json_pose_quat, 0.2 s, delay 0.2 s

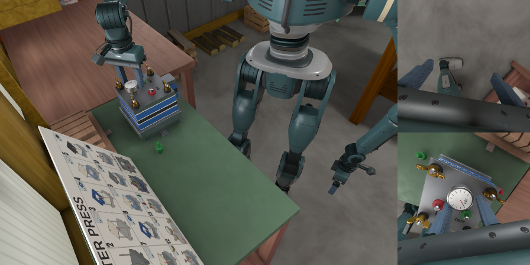R 389 -379 1035, 0 0 -100, 17 -99 0, 47. L 97 328 495, -1 -1 -100, 99 -17 0, 110. Camera 853 134 1533, -55 -35 -75, -46 88 -7
{"right": {"position": [0.389, -0.379, 1.035], "rotation": [0.002, 0.996, 0.084, 0.001], "gripper": 0.047}, "left": {"position": [0.097, 0.328, 0.495], "rotation": [0.001, 0.765, 0.644, -0.005], "gripper": 0.110}}

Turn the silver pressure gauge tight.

{"right": {"position": [0.411, -0.369, 1.035], "gripper": 0.046}, "left": {"position": [0.097, 0.327, 0.495]}}
